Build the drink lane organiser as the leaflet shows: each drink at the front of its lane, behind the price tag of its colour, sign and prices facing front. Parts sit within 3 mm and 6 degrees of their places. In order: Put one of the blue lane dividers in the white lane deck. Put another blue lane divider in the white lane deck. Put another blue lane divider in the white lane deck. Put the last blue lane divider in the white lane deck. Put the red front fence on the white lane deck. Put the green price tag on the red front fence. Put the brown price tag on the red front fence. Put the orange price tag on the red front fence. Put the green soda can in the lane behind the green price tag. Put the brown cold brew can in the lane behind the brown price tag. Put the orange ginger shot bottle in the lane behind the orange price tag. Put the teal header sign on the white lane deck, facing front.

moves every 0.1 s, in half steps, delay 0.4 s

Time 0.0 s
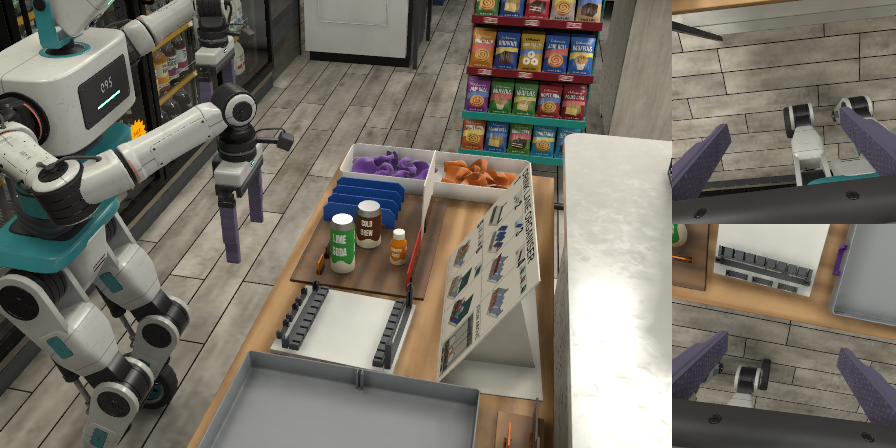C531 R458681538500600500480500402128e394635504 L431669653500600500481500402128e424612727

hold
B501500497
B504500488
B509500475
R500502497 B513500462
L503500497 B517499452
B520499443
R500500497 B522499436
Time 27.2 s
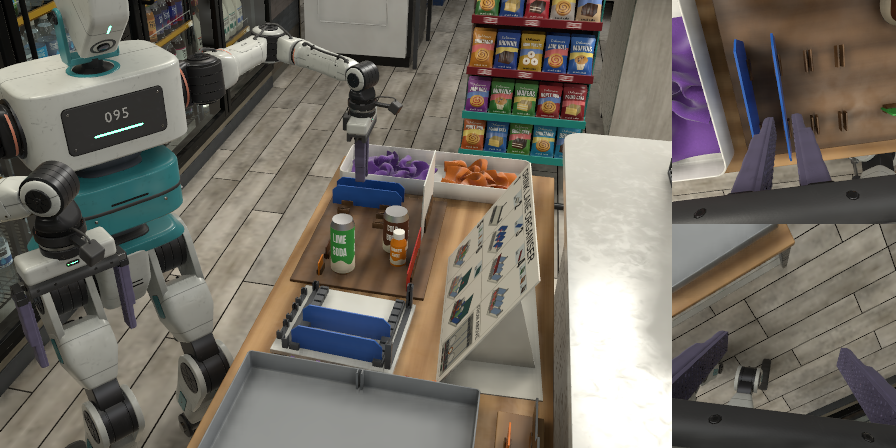C531 R405681467500600500422500437128e335635482 L515716660500600500476500403020e456643706

L500500500
L500500500500500500480
hold
hold
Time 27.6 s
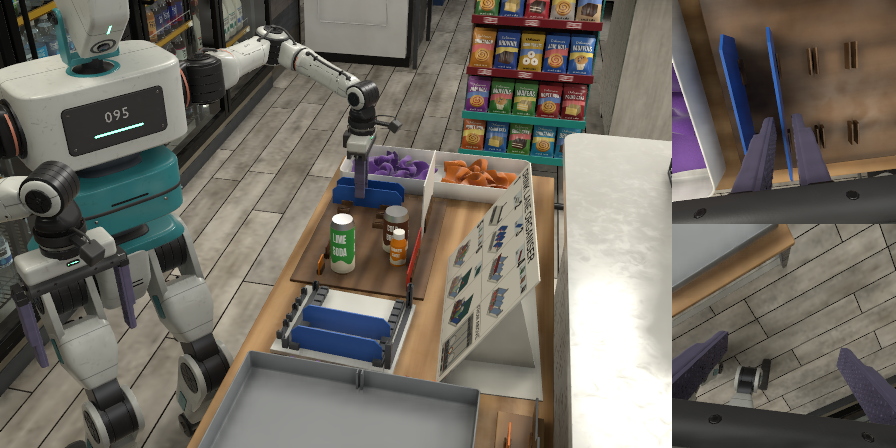C531 R405681467500600500422500437128e335635482 L515726660500600500476500403020e457644706

hold
hold
hold
hold
hold
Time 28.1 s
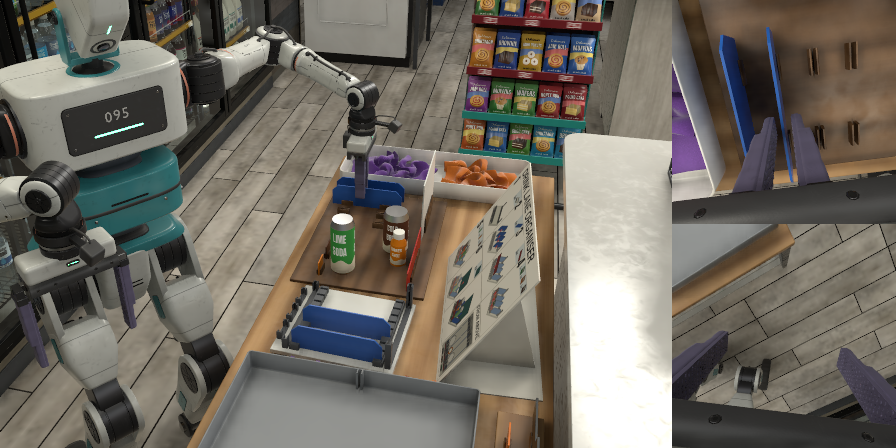C531 R405681467500600500422500437128e335635482 L515726660500600500476500403007e457643706

L500472497
L500446492
L497434470
L495436446500500500500
L494440424e542502481
L493446413499502499500
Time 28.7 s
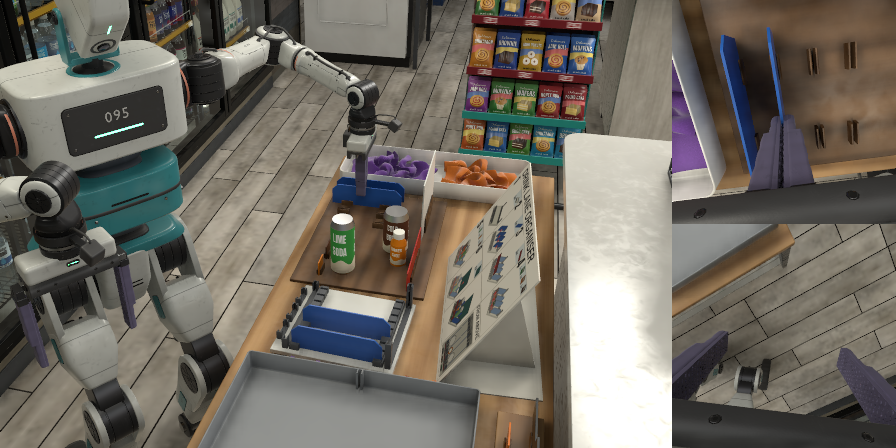C531 R405681467500600500422500437128e335635482 L515724660500600500476500403002e457643706

L493448410
L492450411
L492452408499500499500
L493454407499502499500
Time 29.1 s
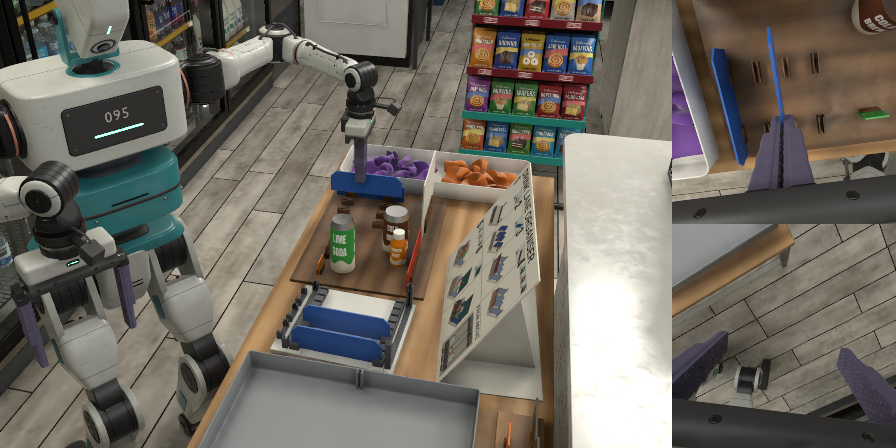C531 R405681467500600500422500437128e335635482 L514711652501600500476500403002e462642704

L492458406499502499500
L492462403
L493470401499502499500
L492476400499502499500
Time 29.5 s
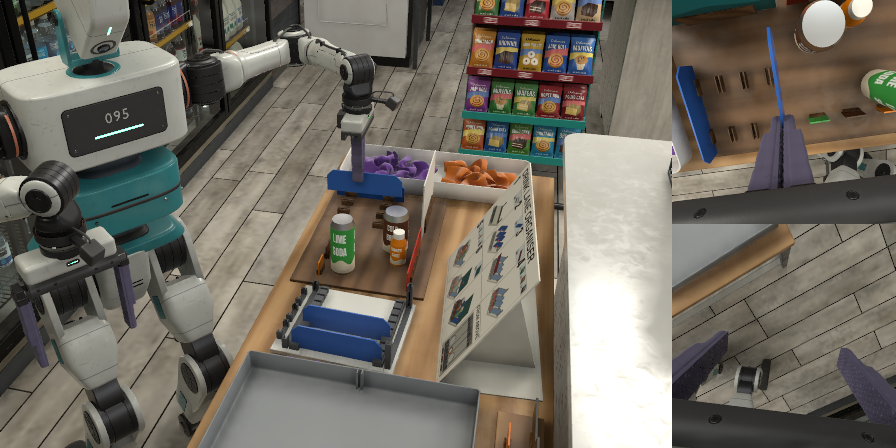C531 R405681467500600500422500437128e335635482 L512699629502600500475500403002e475641695

L491484397e549480417
L491492397498502496500e543478415
L491500397e537484409
L491508397e530488411
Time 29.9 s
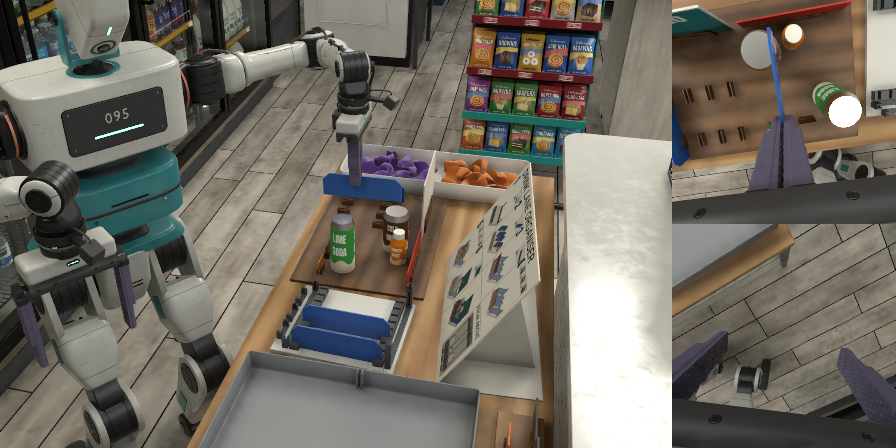C531 R405681467500600500422500437128e335635482 L510690608503600500474500403002e490638680

L491516397e523488410
L490520399497502497500
L492524400
L492532406497502497500
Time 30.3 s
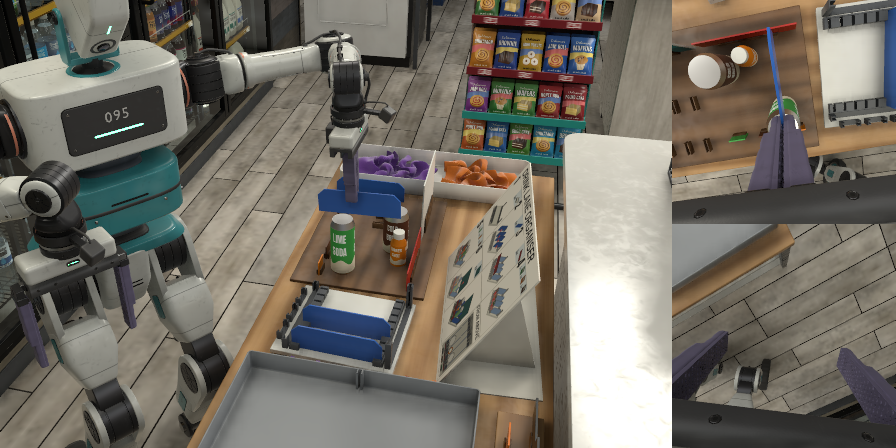C531 R405681467500600500422500437128e335635482 L507688585505600500473501404002e500634659

L495546417
L494562432
L497576453
L499582475
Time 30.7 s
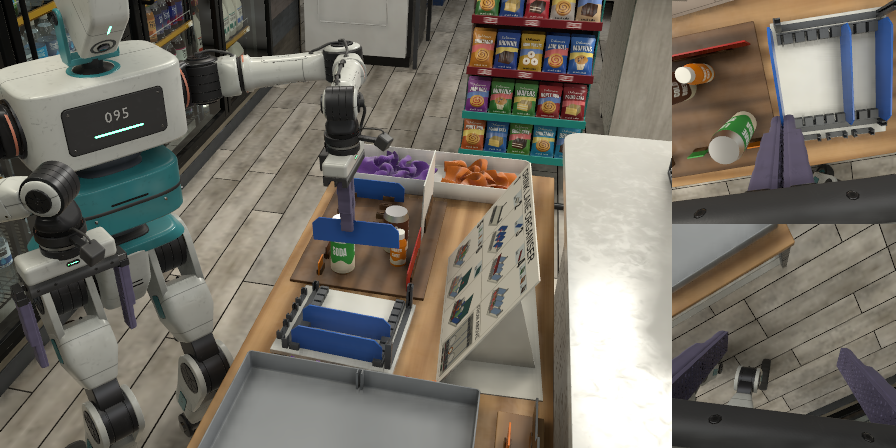C531 R405681467500600500422500437128e335635482 L505692563505600499472501404002e504632638

L501574490499502499500
L501560499e500516497
L501534501e500506500
L501510501
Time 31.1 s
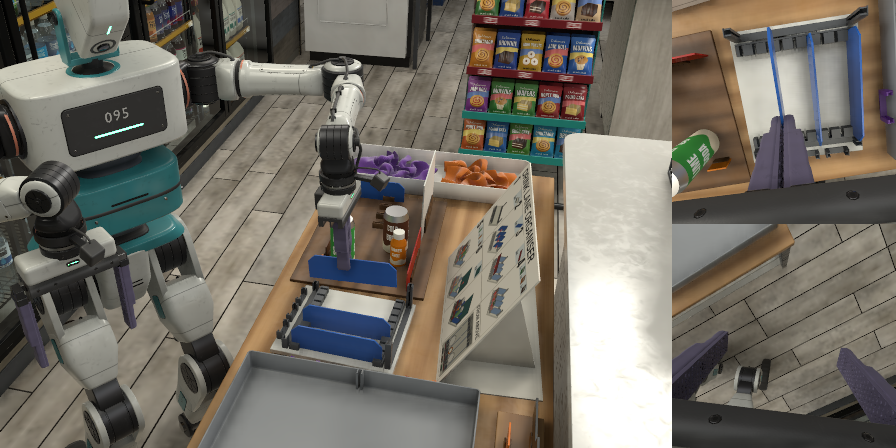C531 R405681467500600500422500437128e335635482 L503703548506600499472500404002e503637623

hold
L499500501
hold
L499504501
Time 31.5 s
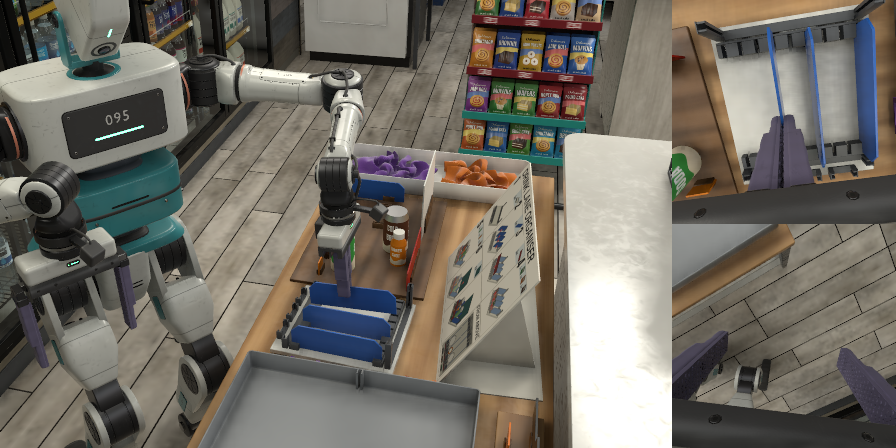C531 R405681467500600500422500437128e335636482 L503718546506600498471500404002e503641622

L499510501
L499512501
L500512500
L500510500
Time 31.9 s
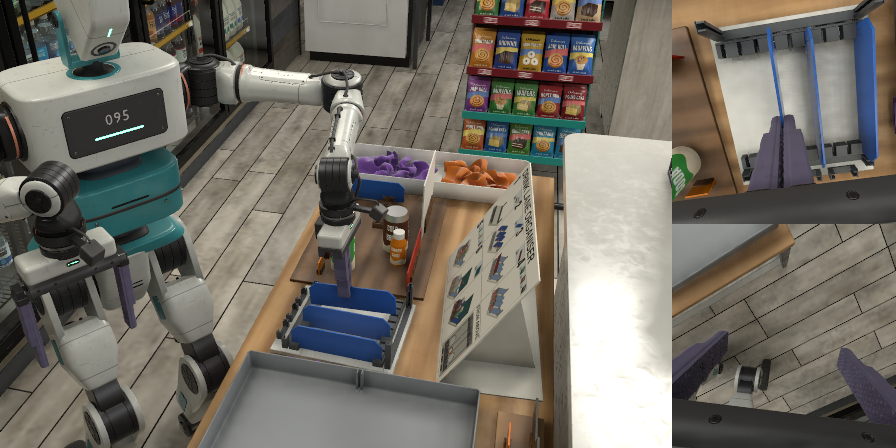C531 R405681467500600500422500437128e335636482 L503718546506600498471500404002e503641622

L497510500
L497510500
L499510501501500501500
L500510500502500504500
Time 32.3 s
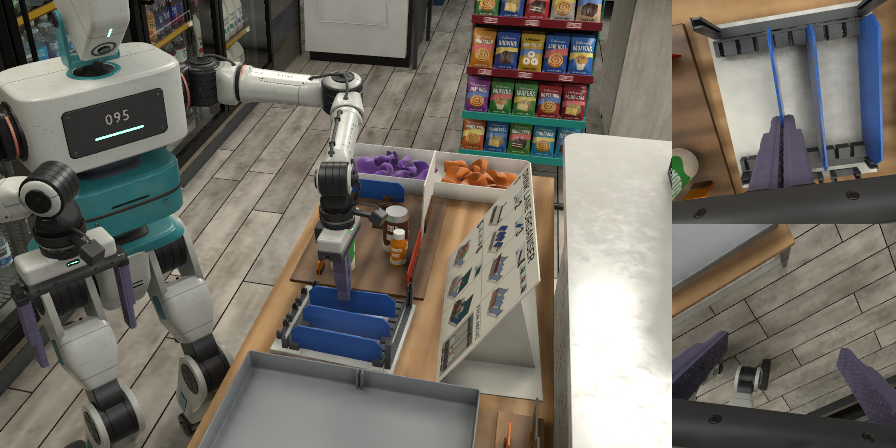C531 R405681467500600500422500437128e335636482 L503721546506600498471500404002e503643622

L500510500502500507500
L500510500502500507500
L500508500
L500510500502500504500
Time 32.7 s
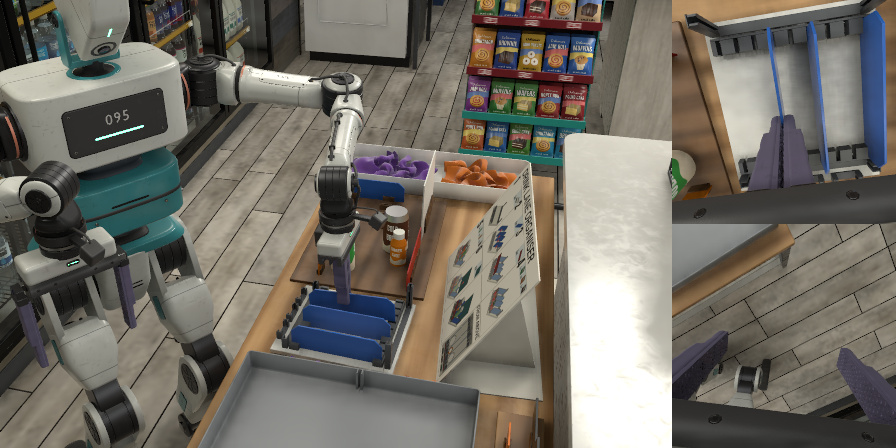C531 R405681467500600500422500437128e335636482 L503723546506600498471500404002e503644622

L500508500502500504500
hold
hold
L500500500500500500500
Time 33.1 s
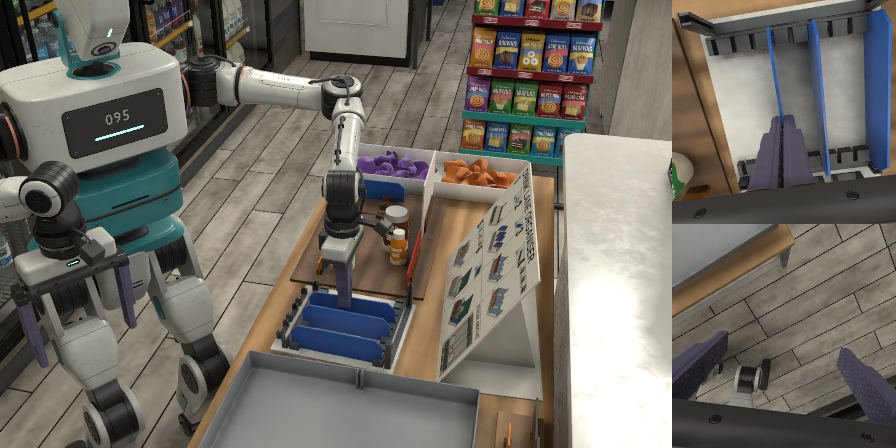C531 R405681467500600500422500437128e335636482 L503725546502600499471500404002e503645621

hold
hold
hold
L500500500500500500514
L500500500500500500511
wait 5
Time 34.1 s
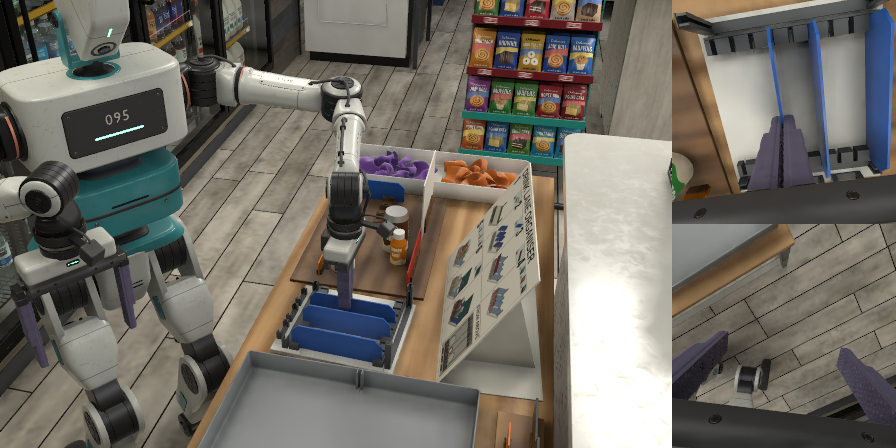C531 R405681467500600500422500437128e335636482 L504725546500600500471500404002e502645620

L500482500
L500454500
L502428507
L502416515
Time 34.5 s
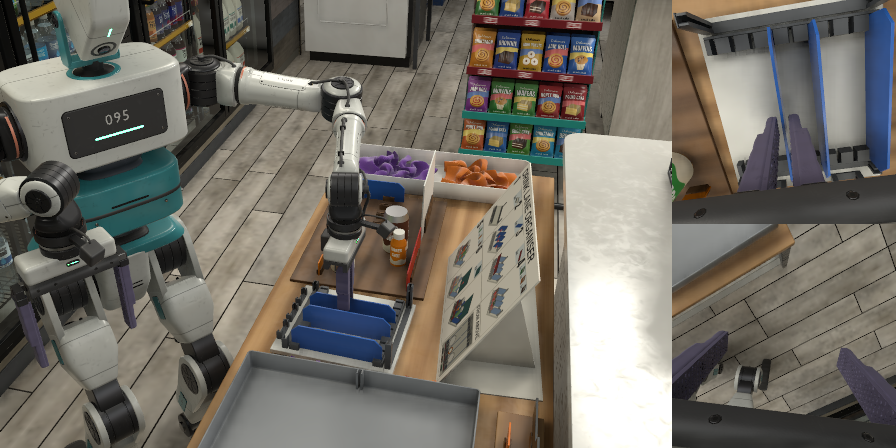C531 R405681467500600500422500437128e335636482 L503725546500600500471500404013e502645620

L503418535500498500500
L505428562500498500505
L508448583e502474583
L510470599
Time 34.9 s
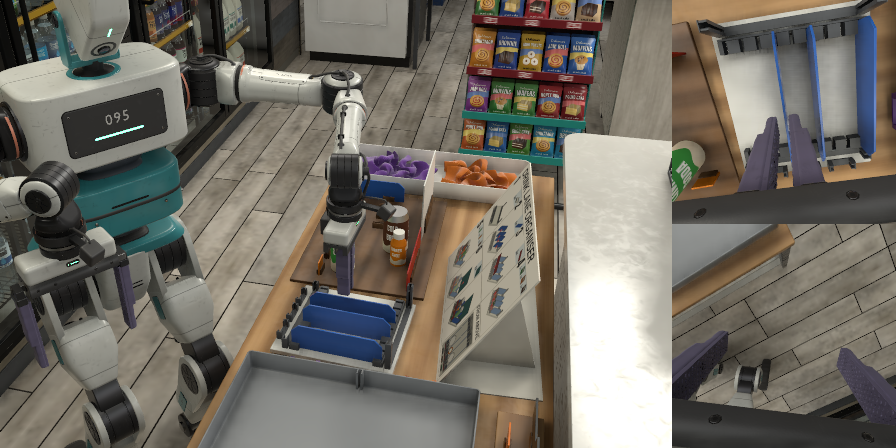C531 R405681467500600500422500437128e335636482 L504714547500600500471500404013e503642621

L510484607
L512490611501498501500
L510494613501498501497
L509496611
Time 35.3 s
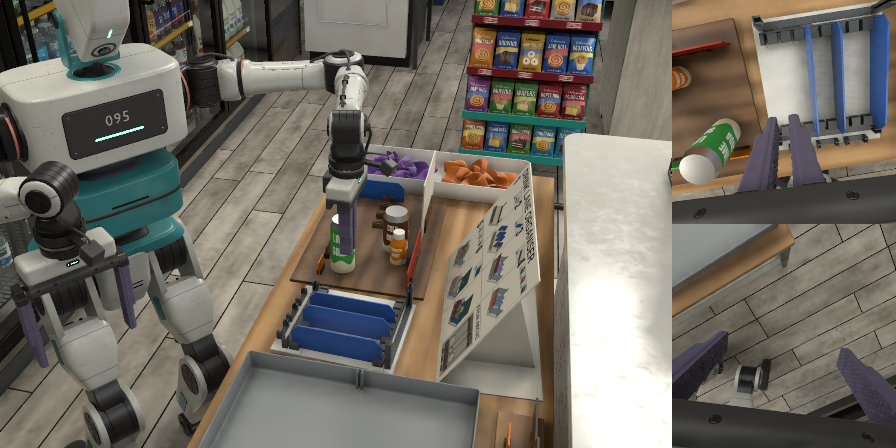C531 R405681467500600500422500437128e335636482 L505700562501600499472499404013e504636635

L510500613
L510502613501498501500
L510504610501498501503
L510508610503498500503
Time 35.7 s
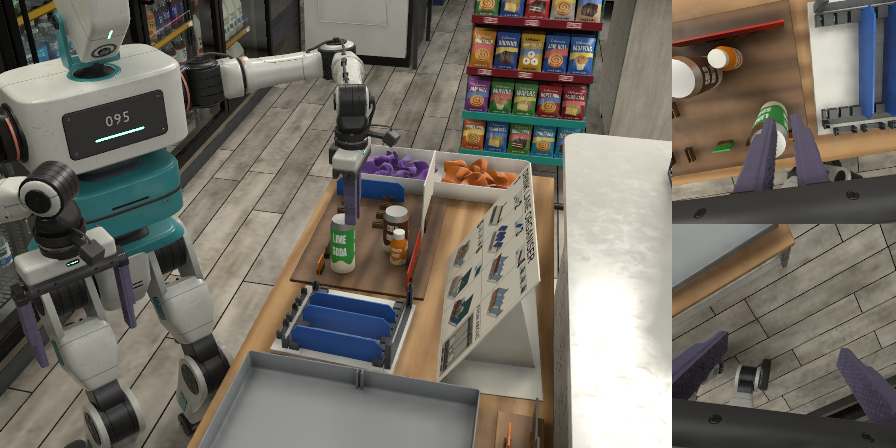C531 R405681467500600500422500437128e335636482 L508698583501600499473499404018e500637658

L512512611
L512516611
L510518610501498501500
L510520607
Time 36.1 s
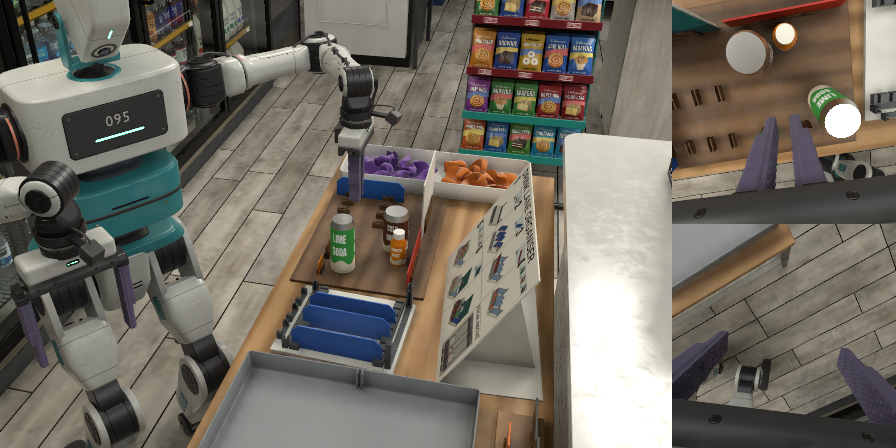C531 R405681467500600500422500437128e335636482 L511698611500600499474499404015e489640680

L510522607
L512524608e434510537
L512526608503498500500e440512529
L510526607503498500505e446508524
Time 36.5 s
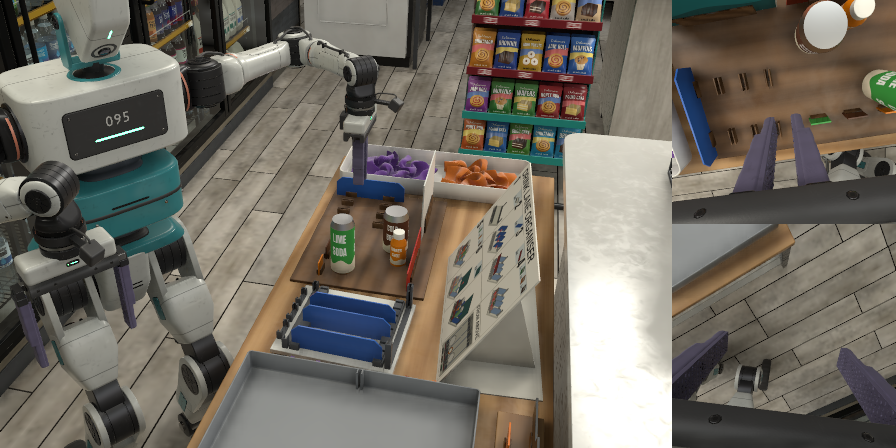C531 R405681467500600500422500437128e335636482 L513702635500600499475499403018e474642696

L507530590
L507536563500498500500
L504532537
L501514514501500499497
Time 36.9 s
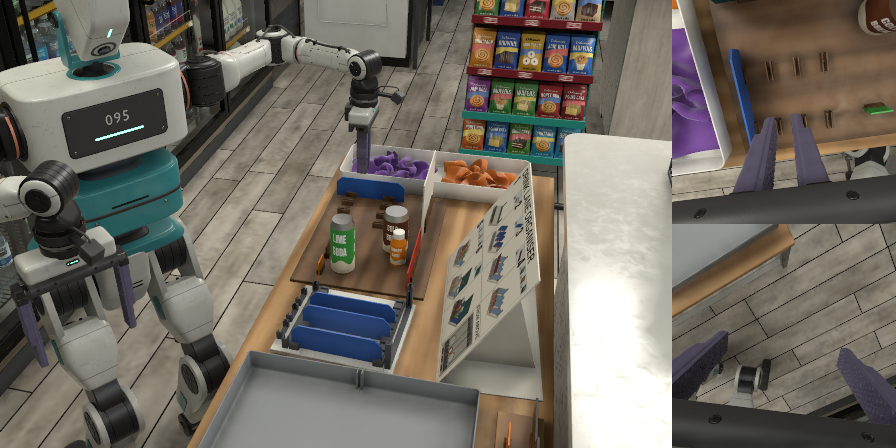C531 R405681467500600500422500437128e335636482 L516707659500600500476500403018e459644705

hold
hold
L501500499500500500507
hold
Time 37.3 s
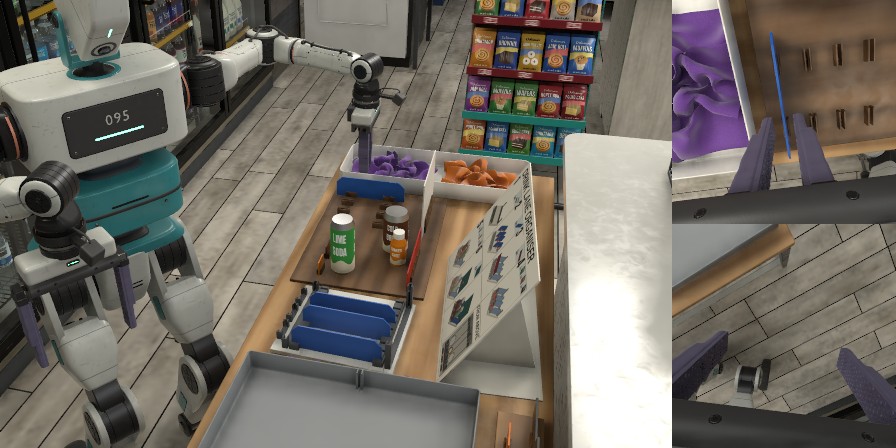C531 R405681467500600500422500437128e335636482 L517714671499600500476499403023e452645708

L500500500
hold
hold
hold
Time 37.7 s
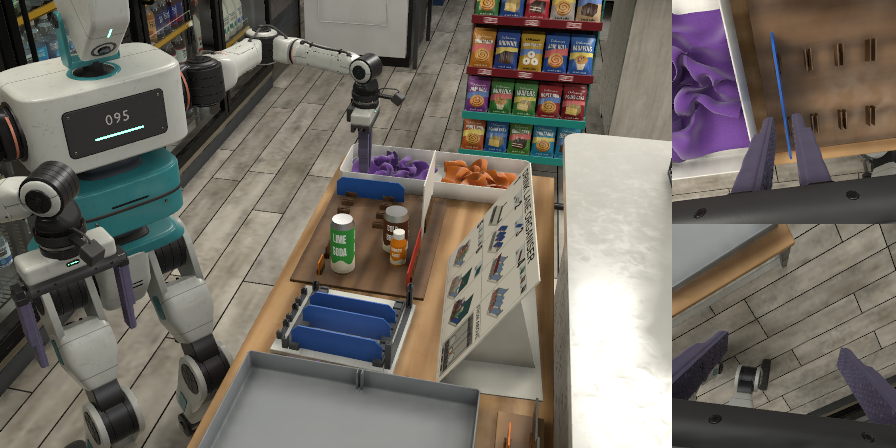C531 R405681467500600500422500437128e335636482 L517714671500600500476500403020e452644708

hold
L501526499
L504552498
L503558500
L500550500e506510497
L499530499500500500500
hold
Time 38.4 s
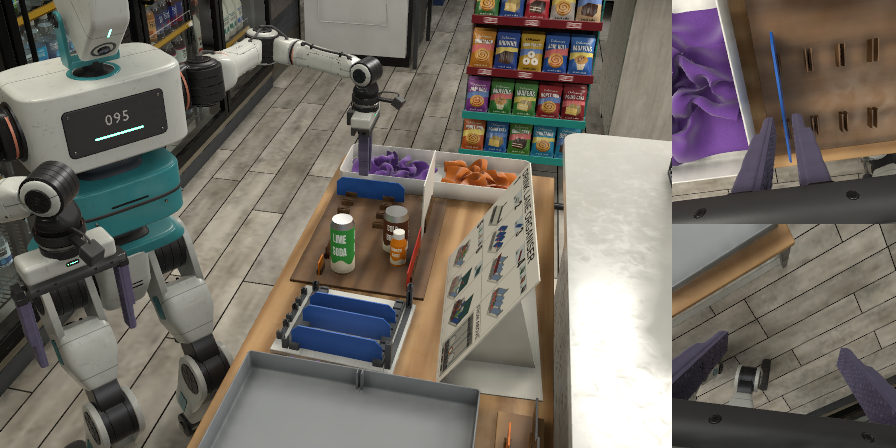C531 R405681467500600500422500437128e335636482 L517718671500600500476500403020e452645708

L500500500
L500498500500500500480
hold
L500500500
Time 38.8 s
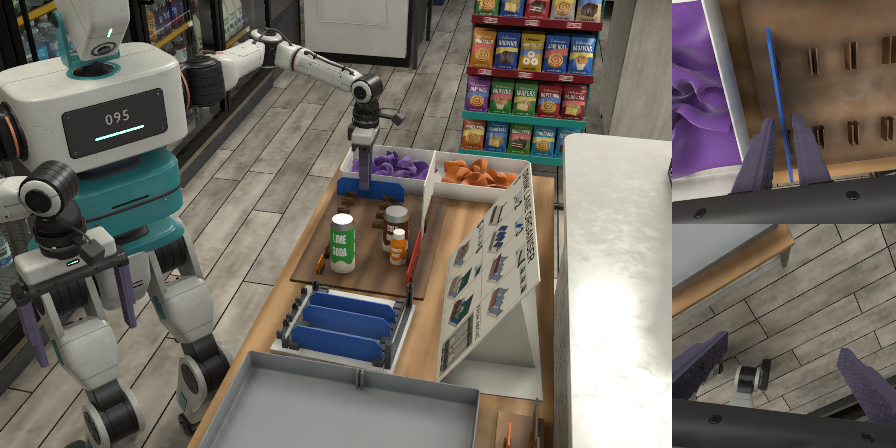C531 R405681467500600500422500437128e335636482 L518726671500600500476500403020e453646707

hold
hold
hold
hold
hold
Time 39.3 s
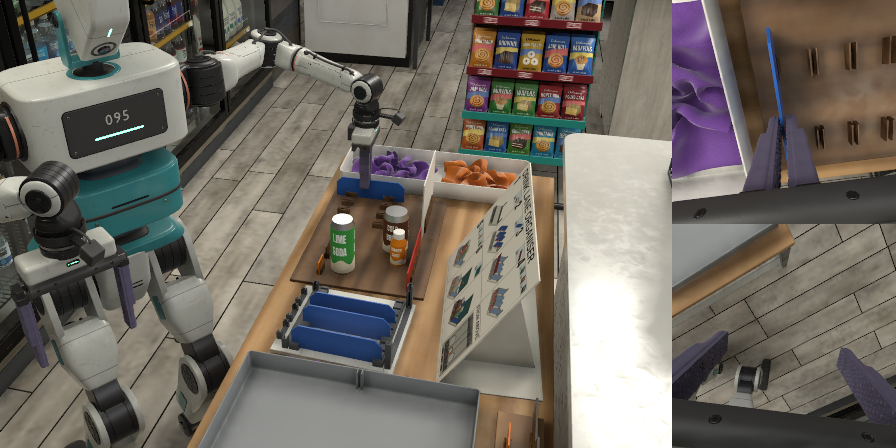C531 R405681467500600500422500437128e335636482 L518726671500600500476500403002e453646707

L500472497
L501442490
L497432462499500499500
L493438434e525498490
L495444414501502499500e543502483
L494450403
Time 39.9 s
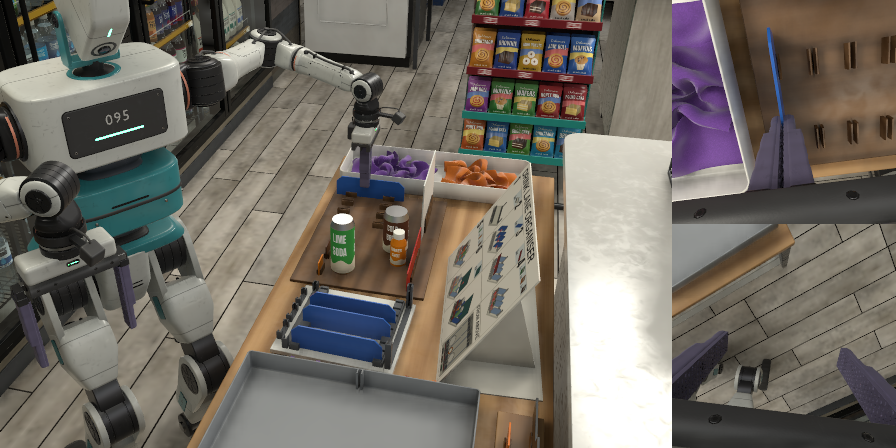C531 R405681467500600500422500437128e335636482 L518724671500600500476500403002e453645707

L492452400499502499500
L493452401
L493452401
L492454400499502499500
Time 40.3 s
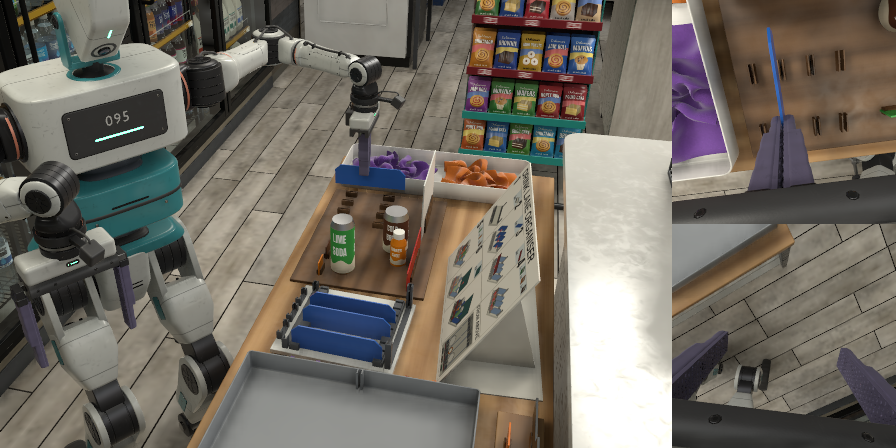C531 R405681467500600500422500437128e335636482 L517710658501600500476501403002e458644706

L493456398
L493456398
L493460398499500499500
L493464396497502497500e560480422
